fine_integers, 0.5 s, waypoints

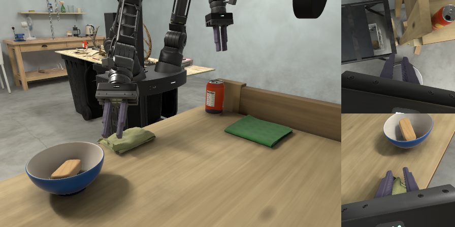R 576 -590 54, 49 -55 -67, -74 -67 0, 26. L 481 45 213, 24 -9 -97, -38 -93 0, 20. Camera 1108 -916 339, -65 67 -36, 72 70 0
57616,-58961,5406,23787,-10566,10513,2634,48074,4491,21317,30118,-5896,3990,1959

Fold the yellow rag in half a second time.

57778,-58969,2309,23788,-10564,10511,2634,48105,4484,21308,30113,-5893,3988,1959
